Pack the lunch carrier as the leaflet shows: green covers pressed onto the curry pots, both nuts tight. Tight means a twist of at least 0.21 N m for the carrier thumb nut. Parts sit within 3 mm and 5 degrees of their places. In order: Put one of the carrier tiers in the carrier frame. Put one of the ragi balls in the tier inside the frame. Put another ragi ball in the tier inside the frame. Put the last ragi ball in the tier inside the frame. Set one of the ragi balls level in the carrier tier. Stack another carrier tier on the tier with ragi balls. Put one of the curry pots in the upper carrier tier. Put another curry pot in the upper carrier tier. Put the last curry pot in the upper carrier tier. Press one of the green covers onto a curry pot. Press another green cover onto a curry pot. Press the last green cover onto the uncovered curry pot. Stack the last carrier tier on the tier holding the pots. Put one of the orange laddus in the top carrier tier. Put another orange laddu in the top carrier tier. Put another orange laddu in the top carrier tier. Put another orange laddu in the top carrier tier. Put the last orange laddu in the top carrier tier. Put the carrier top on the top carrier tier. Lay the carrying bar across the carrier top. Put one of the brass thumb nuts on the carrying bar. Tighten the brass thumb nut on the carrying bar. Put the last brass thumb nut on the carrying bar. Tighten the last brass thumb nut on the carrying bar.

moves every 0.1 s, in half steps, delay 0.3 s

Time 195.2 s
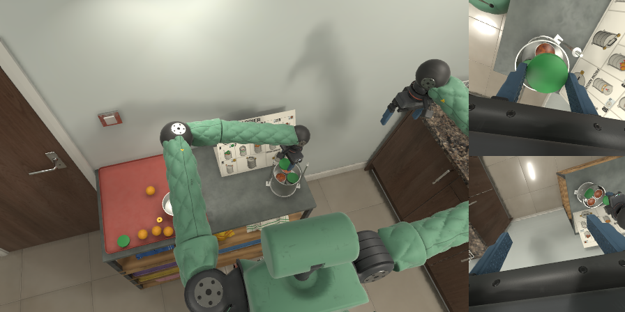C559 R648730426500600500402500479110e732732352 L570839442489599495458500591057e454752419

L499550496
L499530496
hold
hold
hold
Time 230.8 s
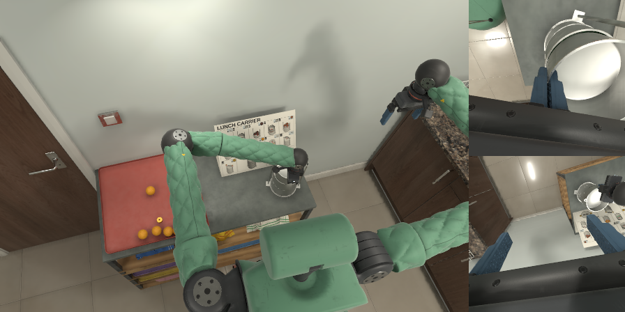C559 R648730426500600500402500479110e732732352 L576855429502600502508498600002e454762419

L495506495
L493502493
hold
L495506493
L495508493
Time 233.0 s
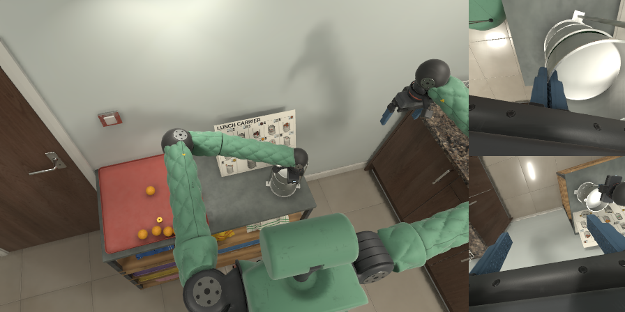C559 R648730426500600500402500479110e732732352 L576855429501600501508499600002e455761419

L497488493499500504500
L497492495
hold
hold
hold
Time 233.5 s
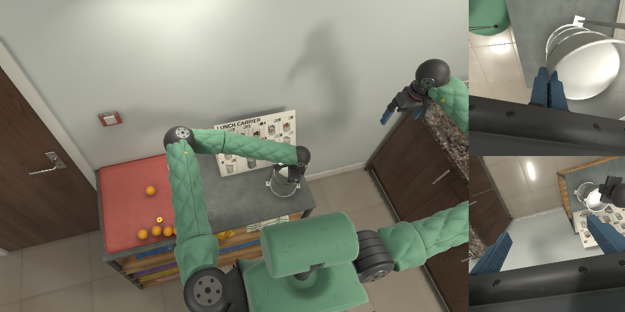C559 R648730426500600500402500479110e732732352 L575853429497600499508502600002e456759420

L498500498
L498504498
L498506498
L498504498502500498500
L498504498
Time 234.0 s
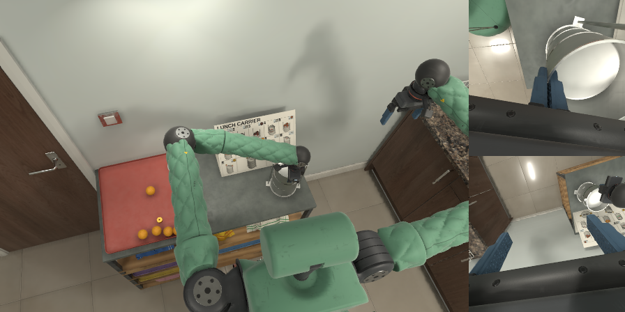C559 R648730426500600500402500479110e732732352 L575853429496600499508502600002e457759420

L498504498502500500500
L498502498
hold
hold
L498500498498500500526
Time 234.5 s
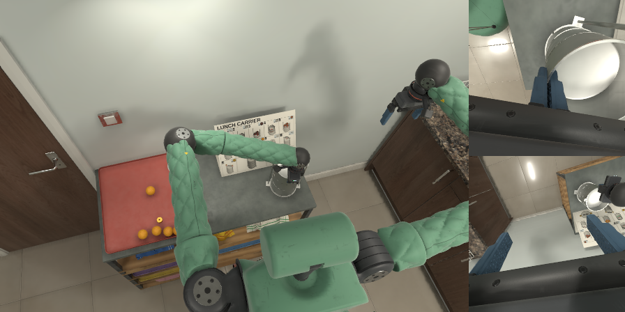C559 R648730426500600500402500479110e732732352 L575855429497600500508500600002e457761420

L498498498
hold
hold
hold
hold
hold
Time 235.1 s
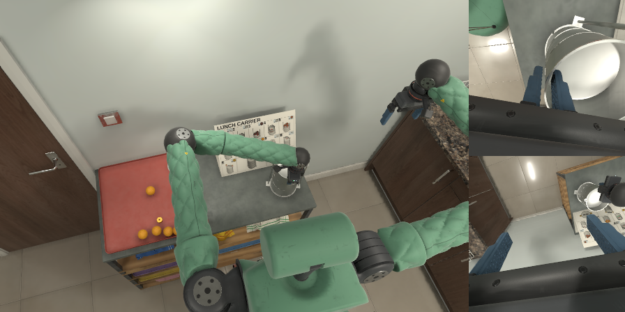C559 R648730426500600500402500479110e732732352 L575855429497600500508501600026e457761420

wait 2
L499488496
L499476496
L498456498e505474503
L495440497
L485420493
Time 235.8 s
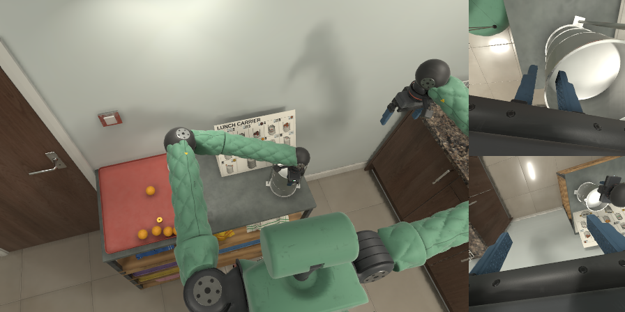C559 R648730426500600500402500479110e732732352 L575855429497600499508501600028e457761420

L470408488
L449428480500496498500
L430454472501492496500e429480480
L411482466500488492500e410496470
L395496463500486490500e392504458
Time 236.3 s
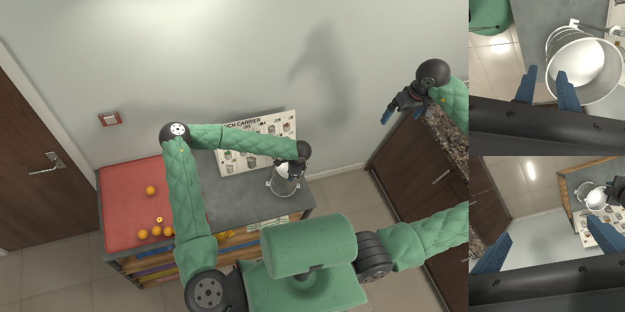C559 R648730426500600500402500479110e732733352 L574841428497600499508501600028e452750419

L392510458502484490500e385520451
L392506460502484490500e383520442
L394510459502484490500e386518437
L394518459502484490500e388522429
L396516461502484488500e388520419
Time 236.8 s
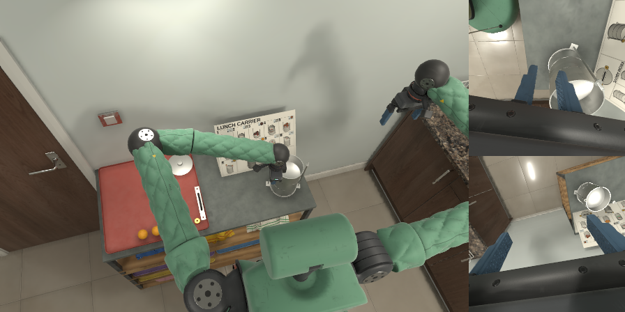C559 R648730426500600500402500479110e732733352 L553834421503600500500500600028e426748409

L394524461502484490500e389530411
L393524463504484491500e395528404
Re497490505 L395526463504484491500e400526397
L394532461504482491500e404530387
L398532461504482491500e411528382
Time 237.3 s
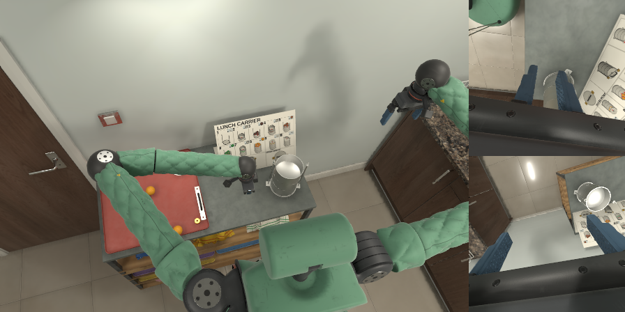C559 R648730426500600500402500479110e732733352 L523839410513599504483498599028e395753388

L396532461504484491500e417524373
L395536463504484491500e419524364
L395538463506484491500e430522360
L397538463506482491500e439518357
L397540463506482491500e449514357
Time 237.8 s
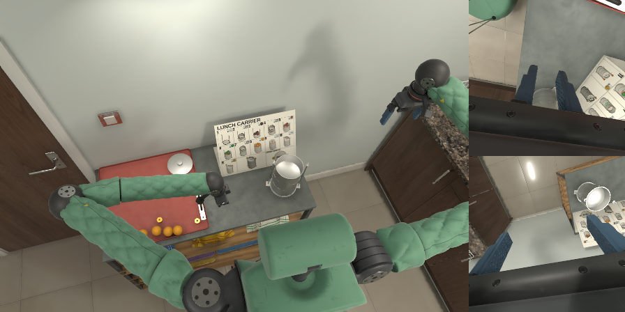C559 R648730426500600500402500479110e732733352 L496847401521597510469497595028e369759357

L397540463506484491500e459512357
L399538466508484491500e469508359
L399540466508482491500e476504363
L401548466508482491500e486500377
L410556470508484491500
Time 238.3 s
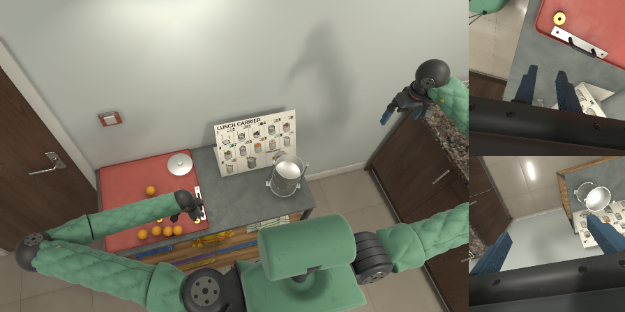C559 R648730426500600500402500479110e732733352 L470857392527595519455495589028e354764319

L435562477505486493500
L462564486505488495500
L483552495505492497500
L492538498502494498500
L498518498
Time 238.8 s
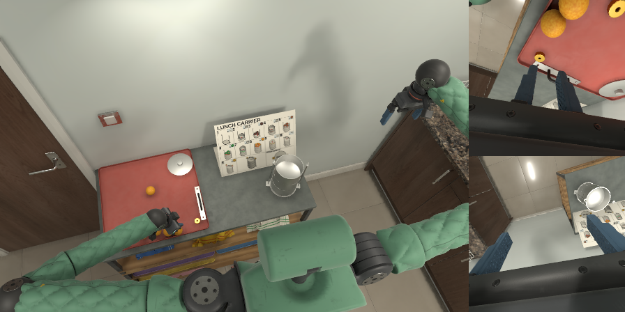C559 R648730426500600500402500479110e732733352 L448869385530591528443494582028e351765289

L501504496
hold
hold
L500508498500500500525
L500520500
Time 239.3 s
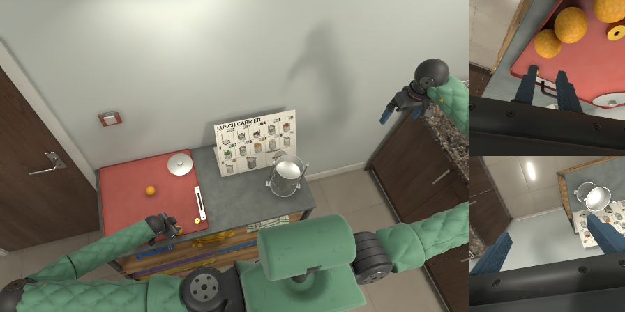C559 R648730426500600500402500479110e732733352 L444880384531590532438494578028e351767289

L498536498
L499544496
L499546496
L500542498e503514535
L500532498
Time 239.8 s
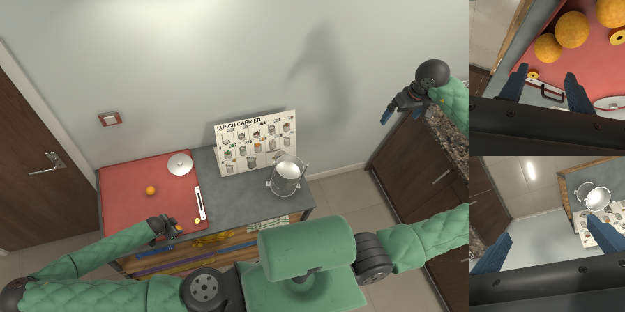C559 R648730426500600500402500479110e732733352 L445884384531590532438494578053e351768291

L500520498
L499510496
hold
hold
hold
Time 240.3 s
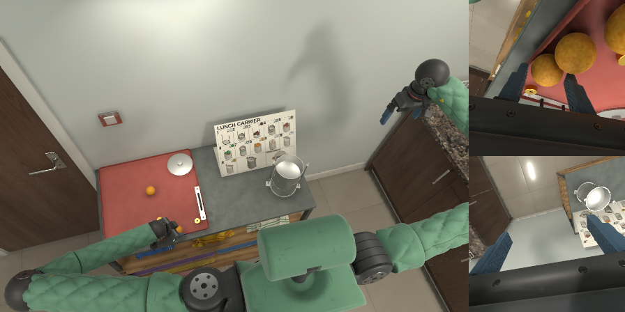C559 R648730426500600500402500479110e732733352 L444893384531590532438494578053e352772296

L500498498500498500490
hold
hold
hold
L500490498
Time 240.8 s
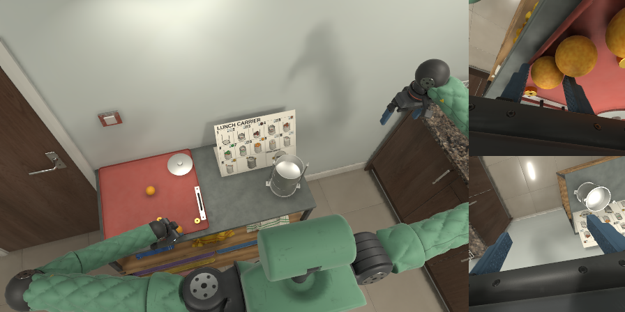C559 R648730426500600500402500479110e732733352 L444894384530590532437494578045e352772296

L500476498
L500456498
L502438498
L509418504497506504500
L523402509494516509500
L540396516491522513500e500472543
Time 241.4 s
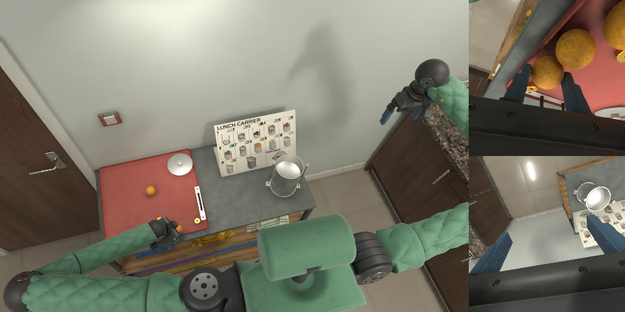C559 R648730426500600500402500479110e732733352 L445890384530590532437494578045e351771294

L557404523489524514500
L573420535489524516500
L586436539489524516500
L591448543491522516500
L595452543491522516500e549480677
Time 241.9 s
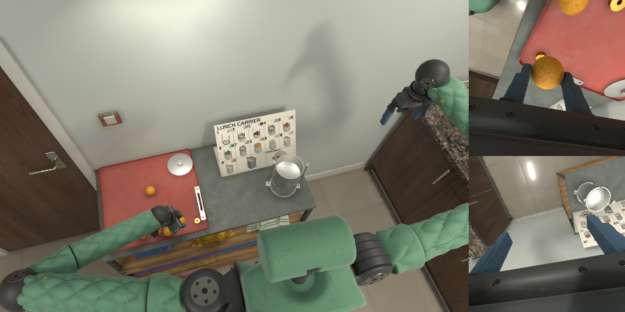C559 R648730426500600500402500479110e732733352 L452867387527593523448494585045e351764298

L593456543493522517500e559472675
L595454545495524517500
L591458543494522519500
L595454545494522519500
L591458545495522517500e600464644
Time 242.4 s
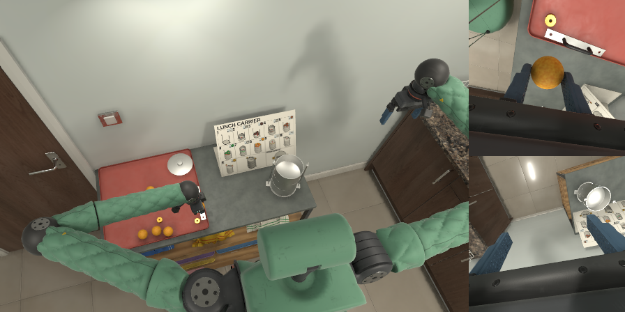C559 R648730426500600500402500479110e732733352 L475853399516598510468495595045e360759338

L595460547496524518500e611462640
L594462549496524518500e617466629
L595464547496522518500e621466618
L595466547498522518500
L596464550500522518500
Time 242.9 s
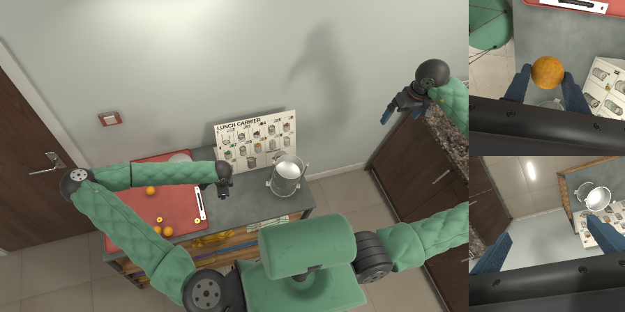C559 R648730426500600500402500479110e732733352 L497844409502600504486496599045e383751376

L595474547500522518500
L598472552502522519500e639476581
L596476552502522519500e639474570
L598478552502522519500e643476561
L596482552503522517500
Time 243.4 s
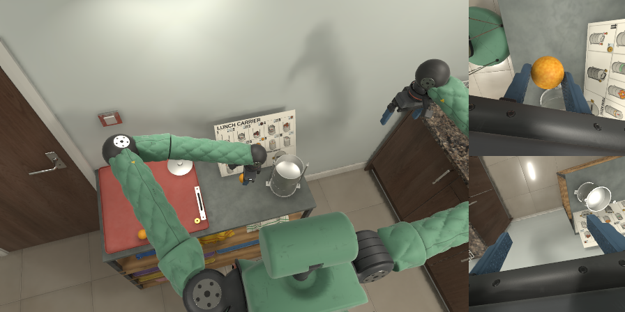C559 R648730426500600500402500479110e732733352 L524836424484599503509498600045e414743402

L598484552505522517500
L598486552507522518500
L596492550507522518500e640498532
L579502542506516513500e622502522
L551512529
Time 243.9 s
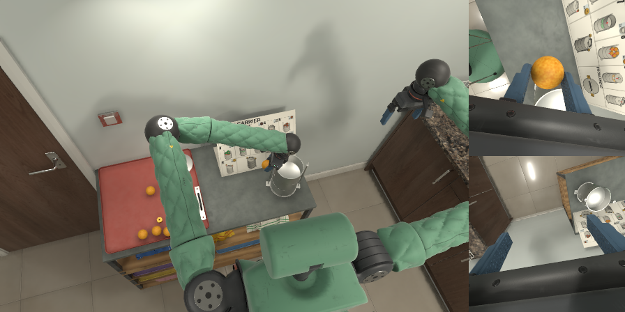C559 R649730426500600500402500479110e732733352 L550831439469595509528500596045e448736416

L527528516
L511538506
L502546500
L500540498
L500526498
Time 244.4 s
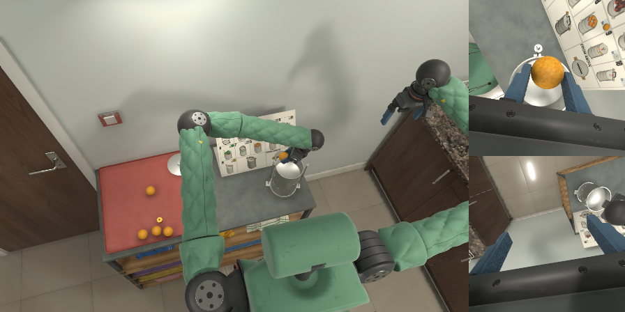C559 R649730426500600500402500479110e732732352 L568832448462591516538500592045e471737421

L501512496
hold
hold
hold
hold
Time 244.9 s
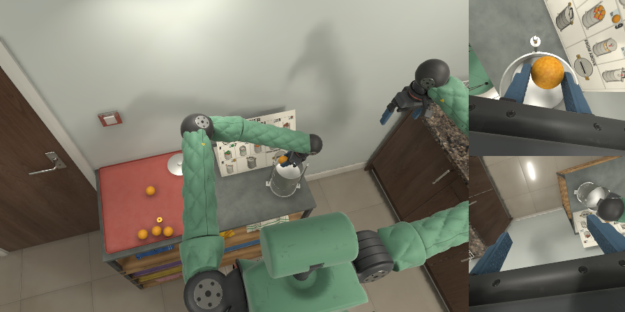C559 R648730426500600500402500479110e732732352 L569842449462591516538500592045e474743422

hold
L496496497
L496496497
L496496497
hold
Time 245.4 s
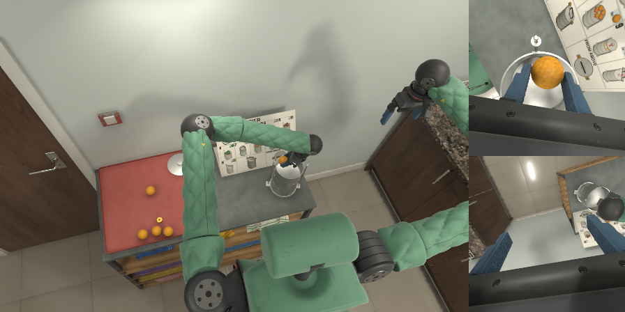C559 R648730426500600500402500479110e732732352 L569842449462591516538500592045e473743422

hold
L498520498
L498544498e524534505
L496562497e526544505
L496562497500502500500
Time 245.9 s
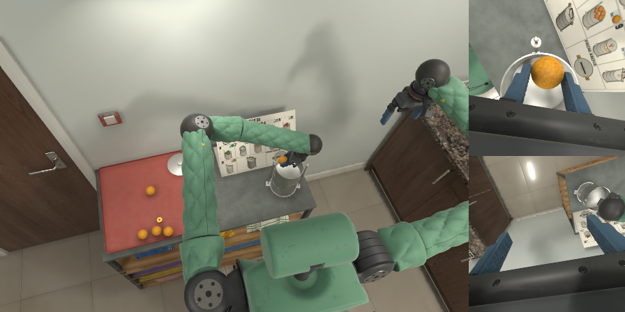C559 R648730426500600500402500479110e732732352 L568842449462591516538500592045e473743422

L494552499
L496536499500500500500
L496522497
L497514495
hold
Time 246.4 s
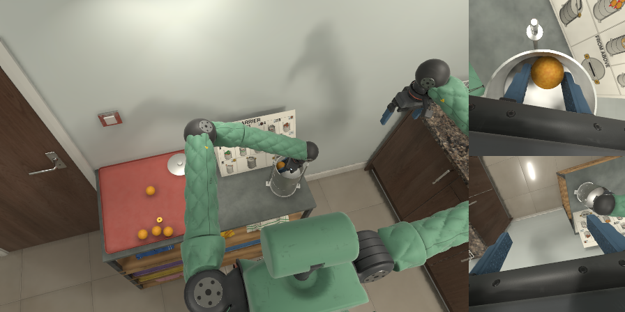C559 R648730426500600500402500479110e732732352 L568857449462591516539500592045e475751423

L498500498
hold
hold
hold
hold
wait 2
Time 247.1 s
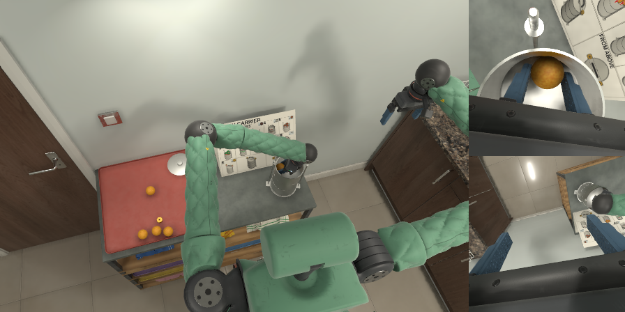C559 R648730426500600500402500479110e732732352 L568860449462591516539500592045e476754423

hold
L499498496500500500506
hold
hold
L498496498
hold
hold
L498498498
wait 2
L498488498
L498474498
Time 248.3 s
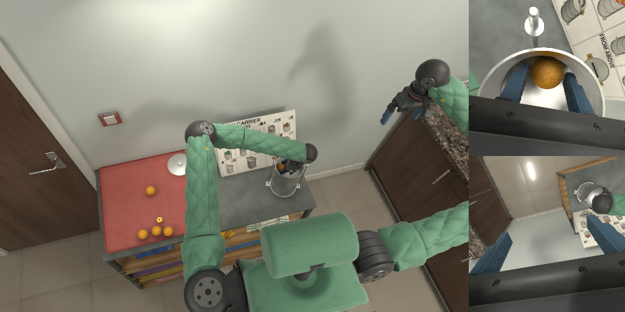C559 R648730426500600500402500479110e732732352 L568860449462591516539500592051e476754423

L498454498e508476500
L497438495
L495412495
L487394493
L471404484500498500500
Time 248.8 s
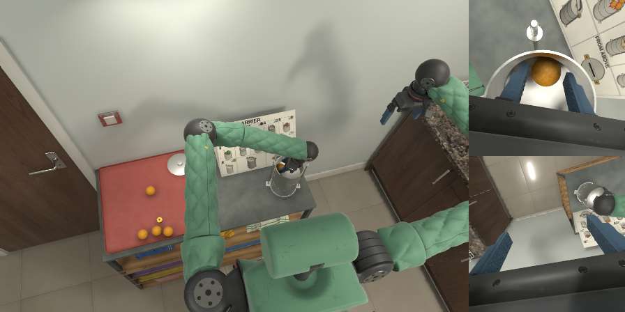C559 R648730426500600500402500479110e732732352 L568855449462591516539500592051e475751423

L450428474500496500500e455458491
L426462463498490498500e435476489
L405482453499482496500e418486484
L393502444499478496500
L393504444499478496500
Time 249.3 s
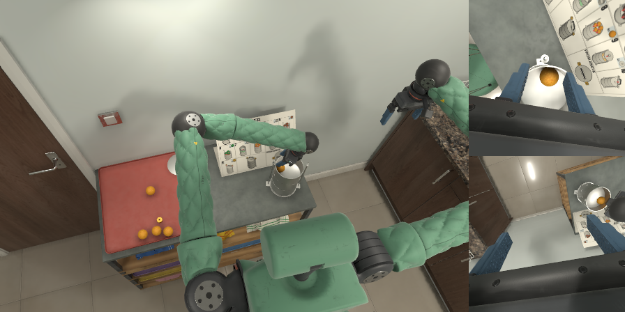C559 R648730426500600500402500479110e732732352 L563835446462591516538500593051e466738420

L391506444497478495500
L392512446497478495500e405512467
L395514444499478496500e405512463
L397516445499478496500e405514457
L395520444499476496500e402518450
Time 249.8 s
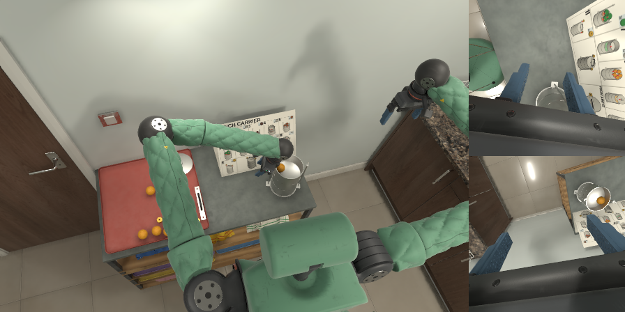C559 R648730426500600500402500479110e732732352 L534834432464593507519500598051e440736413

L392524446499476496500e401520444
L394522446499478496500e402520440
L394528446499478496500e407522437
L395530444501478496500e406524428
L396530447501478496500e409524423
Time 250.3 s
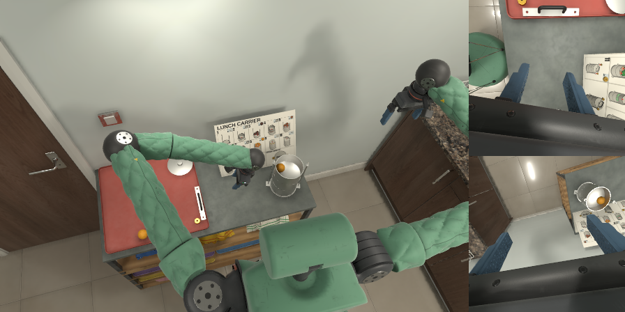C559 R648730426500600500402500479110e732733352 L507840419468595500499500600051e413738400

L398530447501478496500e412524417
L398532449501478496500e414520411
L400536448501478496500
L398534447501478494500
L398534447501478494500
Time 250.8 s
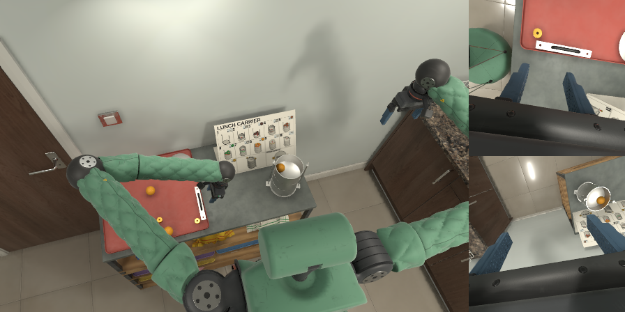C559 R648730426500600500402500479110e732733352 L483847407472596495482500598051e387743380

L396536447501478496500e432520389
L396536449501478496500e441520386
L401534452503478496500
Re497492505 L404544450503478496500e450548372
L409552453503478496500e461552380
